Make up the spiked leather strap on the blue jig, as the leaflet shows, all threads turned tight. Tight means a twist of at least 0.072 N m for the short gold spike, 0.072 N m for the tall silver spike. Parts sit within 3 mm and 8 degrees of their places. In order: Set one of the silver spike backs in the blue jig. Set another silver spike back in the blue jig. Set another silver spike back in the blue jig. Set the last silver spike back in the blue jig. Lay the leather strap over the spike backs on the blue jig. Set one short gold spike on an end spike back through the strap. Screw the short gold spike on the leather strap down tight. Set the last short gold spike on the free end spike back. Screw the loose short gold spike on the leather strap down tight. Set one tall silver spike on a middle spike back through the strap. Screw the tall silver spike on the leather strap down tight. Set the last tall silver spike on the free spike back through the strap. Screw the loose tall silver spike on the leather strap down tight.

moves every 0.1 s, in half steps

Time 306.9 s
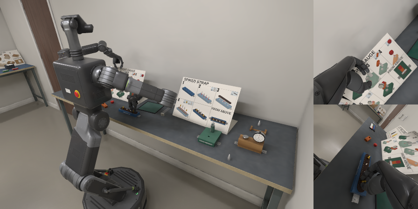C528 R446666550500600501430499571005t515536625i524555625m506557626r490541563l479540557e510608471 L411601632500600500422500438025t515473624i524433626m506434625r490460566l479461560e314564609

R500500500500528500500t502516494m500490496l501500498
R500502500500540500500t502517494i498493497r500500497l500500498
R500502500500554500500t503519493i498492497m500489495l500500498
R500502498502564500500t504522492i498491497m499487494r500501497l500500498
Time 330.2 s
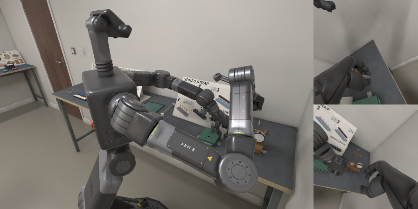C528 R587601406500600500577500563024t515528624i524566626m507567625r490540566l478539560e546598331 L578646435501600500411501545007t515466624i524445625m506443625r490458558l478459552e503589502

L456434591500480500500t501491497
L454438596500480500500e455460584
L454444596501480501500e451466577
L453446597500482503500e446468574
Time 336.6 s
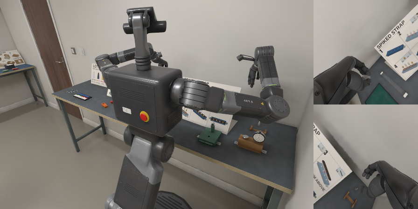C528 R637601490499600500537500593028t514526624i524568626m507569625r490540566l478539560e612595403 L508602562501600500421501438007t514466624i524445625m506443625r490457556l478458551e411567538

R607516508
R600536506
R585558505
R566582503
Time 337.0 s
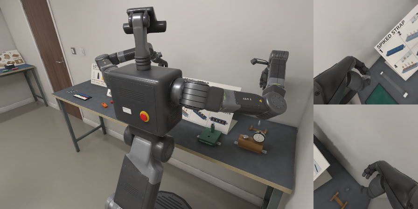C528 R655610492499600500536500593028t514526624i524568626m507569625r490540566l478539560e612594408 L508602563501600500421501438007t514466624i524445625m506443625r490457556l478458551e411567538

R546598502
R525608500
R512612499
R502610500
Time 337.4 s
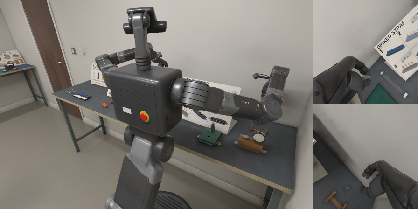C528 R661631492500600500536500593028t514526624i524568626m507569625r490540566l478539560e610601409 L508601562501600500421501438007t514466624i524445625m506443625r490457556l478458551e411567538

R498612500
R498610500
R500610498
R498594498
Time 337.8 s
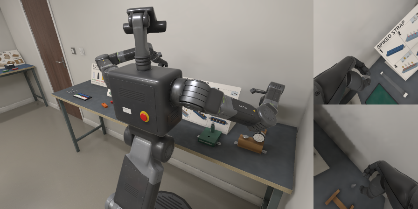C528 R661653492500600500536500593028t514526624i524568626m507569625r490540566l478539560e606609408 L508601562501600500421501438007t514466624i524445625m506443625r490457556l478458551e411567538

R498576498
R498548498
R498528498
hold
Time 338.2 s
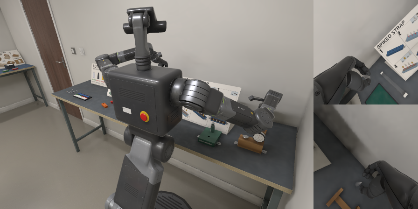C528 R660662492500600500537500593028t514526624i524568626m507569625r490540566l478539560e604613410 L508602562501600500421501438007t514466624i524445625m506443625r490457556l478458551e411567538

R498502498
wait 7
R498496498
hold
hold
hold
R498510498
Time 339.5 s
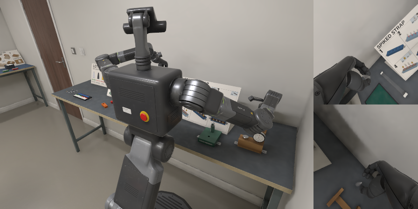C528 R660662492500600500537500593028t514526624i524568626m507569625r490540566l478539560e603613410 L508602562501600500421501438007t514466624i524445625m506443625r490457556l478458551e411567538

R498522498
R498536498500498500500
R500538498
R498536498
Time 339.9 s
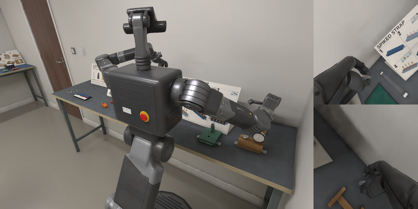C528 R660668492500600500536500593028t514526624i524568626m507569625r490540566l478539560e602614411 L508602562501600500421501438007t514466624i524445625m506443625r490457556l478458551e411567538

R500526498
R498516498
R500506498
R500502498
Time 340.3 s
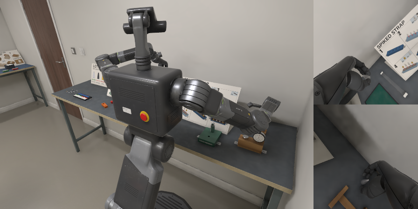C528 R660673492500600500536500593028t514526624i524568626m507569625r490540566l478539560e601616412 L508602562501600500421501438007t514466624i524445625m506443625r490457556l478458551e411567538

hold
hold
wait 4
Rt501506500i500494500m500495500
hold
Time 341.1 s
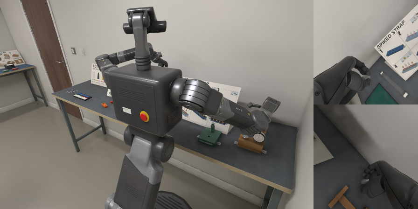C528 R660673492500600500536500593022t515528624i524565626m507566625r490540566l478539560e601616412 L508602562501600500421501438007t514466624i524445625m506443625r490457556l478458551e411567538

Ri500494500m500495500
Rt500504500i500494500m500495500
Rt500504500i500494500m500495500
Rt500504500i500494500m500495500
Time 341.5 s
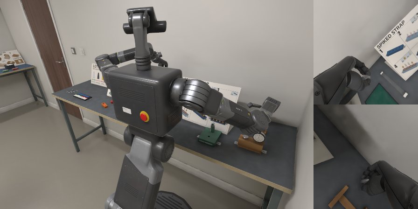C528 R660673492500600500536500593010t515534624i524558626m507560625r490540566l478539560e601616412 L508602562501600500421501438007t514466624i524445625m506443625r490457556l478458551e411567538

Rt500504500i500493500m500495500
Rt499500500i500498500m500497500
Rt500505498i499497498m499498498l501500499
Rt501510497i499496498m499497498r500500497l501500497
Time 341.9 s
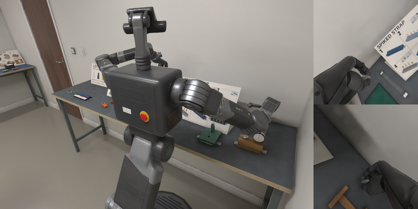C528 R660673492500600500536500593008t515534624i524555626m506558625r490540566l479539559e601616412 L508602563501600500421501438007t514466624i524445625m506443625r490457556l478458551e411567538

Lt501491497i499504499m500503499
Rm500496498r500500497l501500497
Rr500500497l500500498
Ri498495498l500500498
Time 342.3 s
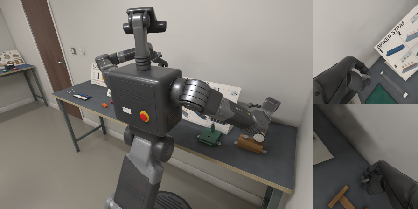C528 R660673492500600500536500593006t515535624i524555626m506558625r490540562l479539556e601616412 L508602562501600500421501438007t515465624i524445626m506442625r490457556l478458551e411567538

Rr500500497l500500498
hold
Rm500496499r500501497l500501498
hold
